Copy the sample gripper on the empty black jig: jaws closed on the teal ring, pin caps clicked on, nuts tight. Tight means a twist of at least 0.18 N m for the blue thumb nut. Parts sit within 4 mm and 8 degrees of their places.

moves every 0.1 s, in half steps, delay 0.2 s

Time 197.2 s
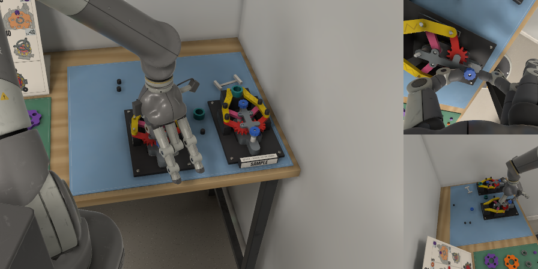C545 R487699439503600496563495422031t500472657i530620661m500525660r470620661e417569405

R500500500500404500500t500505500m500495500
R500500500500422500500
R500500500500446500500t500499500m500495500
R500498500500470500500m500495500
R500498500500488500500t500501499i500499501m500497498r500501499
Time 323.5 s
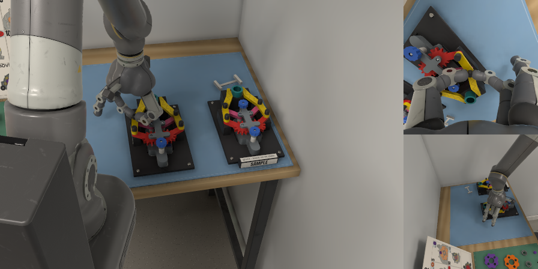C545 R468700462500600498415501553006t500483656i530595676m500512660r470602674e455550408

hold
hold
hold
R500506500t500508496m500485491r500504497
R499512498t500502499m500495498r500502499
R500512500t500499500m500501500r500501500
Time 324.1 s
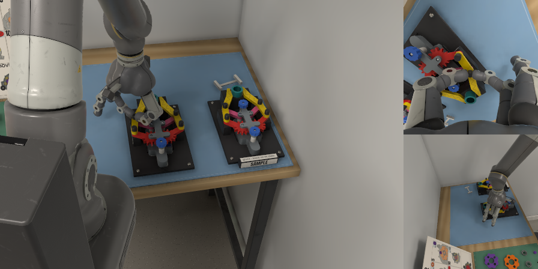C545 R468700462500600498415501552006t500483656i530595676m500512660r470602674e455550408

Rt500498500m500502501
Rt500497500m500503501
Rt500496501i500502499m500505502r500502499
Rt500493502i500515492m500509502r500512492
Rt500493503i500517491m500511503
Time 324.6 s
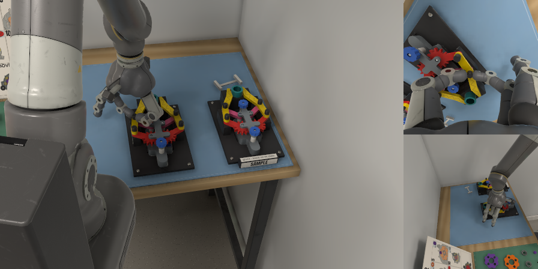C545 R468700462500600498415501552010t500480656i530595676m500513658r470602674e455550408

Rt500493504i500519488m500511504r500515489
Rt500493504i500515489m500504502r500510492
Rt500493505i500512491m500499500r500507495
Rt500493505i500508494m500497499r500505496
Rt500493505
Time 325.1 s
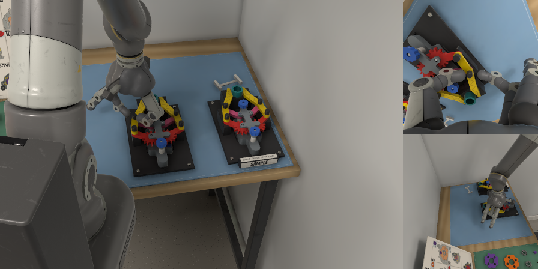C545 R468701462500600498415501552024t500477655i530618662m500524661r470616664e455550408

R502498499t500493506i500501499r500506495
R502484499t500490506i500501499m500502500r500505496
R502462499t500481505i500502498m500510500
R502438499t500485506m500519509
R502444499500498500500t500482514m500519516
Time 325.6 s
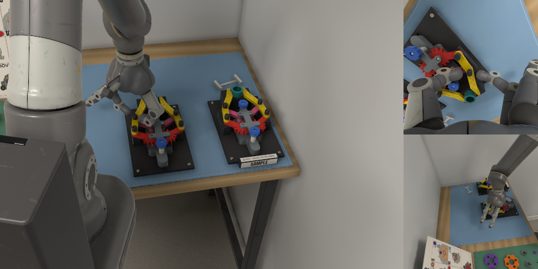C545 R468698462500600498415501552031t500469661i530623659m500523660r470623658e455550407

R503472500500494500500t500480513i500503497m500524515
R506492501498492501500t500480509m500518508
R509498498498488501500t500488503m500516503
R510500497500482500500
R515502496500478500500t500499499
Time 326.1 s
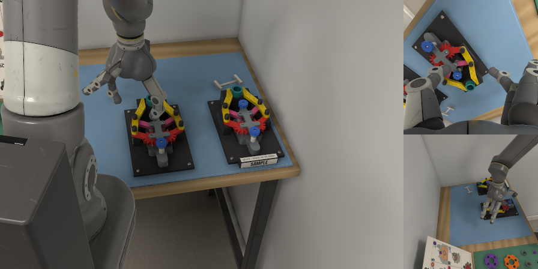C545 R469689462500600498413501549087t500442676i530622659m500552677r470624657e454545399

R518500497500476500500
R518500497500474500500
R519500495500472500500
R520500497501470502500
R520500497503470500500
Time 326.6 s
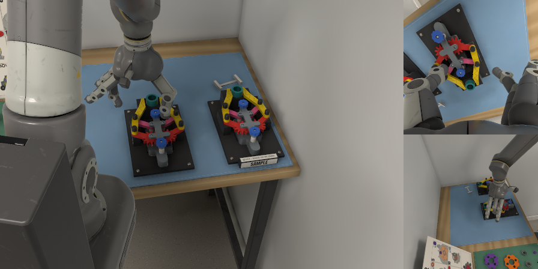C545 R474688461500600498404500526102t500437676i530622659m500561678r470625657e457545398

R519500495502470499500
R519500495500472500500
R519500498500472500500
R518500497500474500500
R515500496500478500500
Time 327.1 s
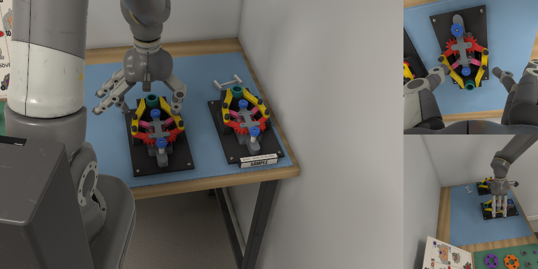C545 R479688459500600499400500498102t500437676i530622659m500561678r470625657e460545397

R512500499500484500500
R507500500500488500500
R504502499500492500500
R504504499
R503508500
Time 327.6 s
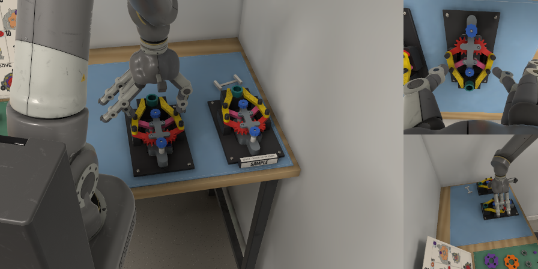C545 R482689459500600499402500480102t500437676i530622659m500561678r470625657e462545397

R500510500
R499508498
hold
hold
hold
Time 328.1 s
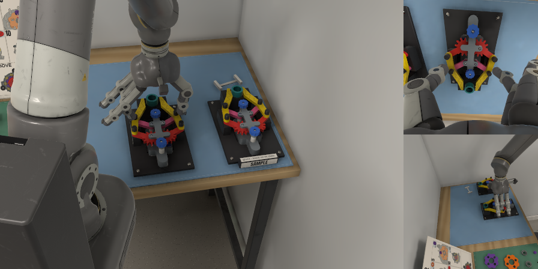C545 R483691459500600499402500480102t500437676i530622659m500561678r470625657e463546398

hold
R501514502503500500500
R500524503
R499522506
R499512508
R497504510
R497500510
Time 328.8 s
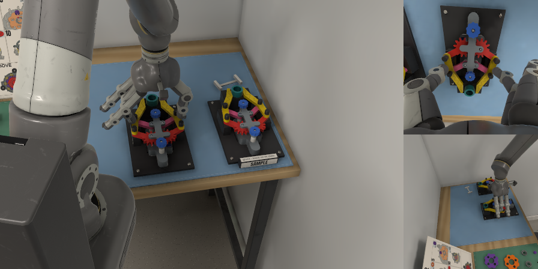C545 R483694459500600500402500480102t500436676i530622659m500561678r470625657e464548401

R497500512
R497500512
R499500508
R501500504
hold
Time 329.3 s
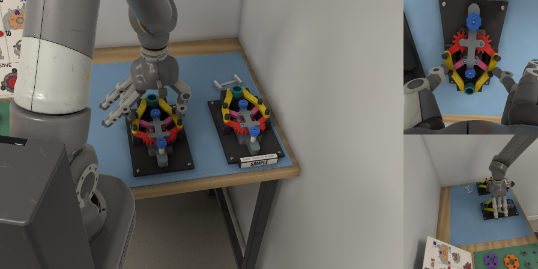C545 R482695463500600500402500480102t500436676i530622659m500561678r470625657e464549403

hold
hold
R501498494
R501494489
R500476490
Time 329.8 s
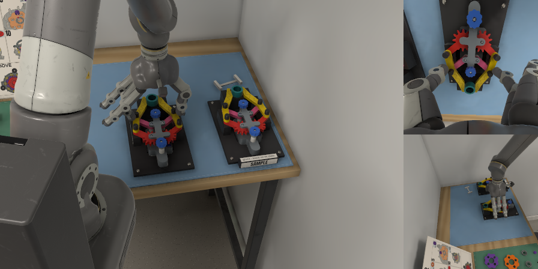C545 R482695463500600500402500480102t500436676i530622659m500561678r470625657e464549404

R499452496
R500428497
R500418500
R500440500
R500470500
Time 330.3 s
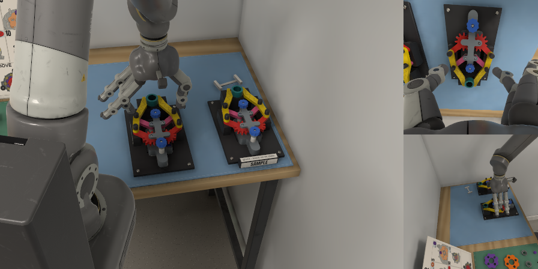C545 R482685461500600501402500480102t500436676i530622659m500561678r470625657e462545395

R501490502
hold
hold
hold
hold
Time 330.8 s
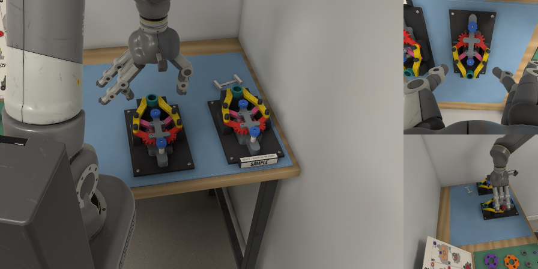C545 R482676461500600500402500480102t500436676i530622659m500561678r470625657e460542389

hold
hold
hold
hold
hold
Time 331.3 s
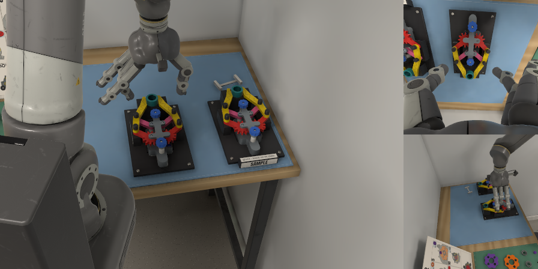C545 R482676461500600500402500480102t500436676i530622659m500561678r470625657e460542390

hold
hold
hold
hold
hold
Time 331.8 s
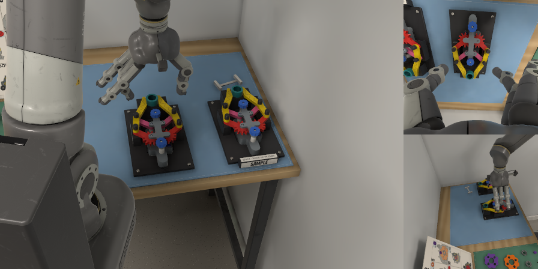C545 R482676461500600500402500480102t500436676i530622659m500561678r470625657e460542390

done
